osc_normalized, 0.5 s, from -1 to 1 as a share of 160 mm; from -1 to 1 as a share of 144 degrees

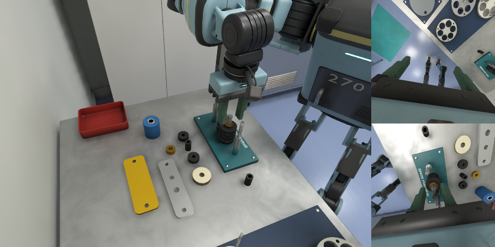R 443 -231 98, 0 0 -100, 87 -50 0, 38. L 483 130 216, 0 0 -100, 0 -100 0, 110. Base. Camera 837 -53 491, -55 -44 -71, -63 77 1

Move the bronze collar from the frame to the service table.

[0.001, 0.001, -0.094, 0.000, 0.000, 0.000, 0.32, 0.000, 0.000, 0.000, 0.000, 0.000, 0.000, -1.00, 0.000, 0.000, 0.000]
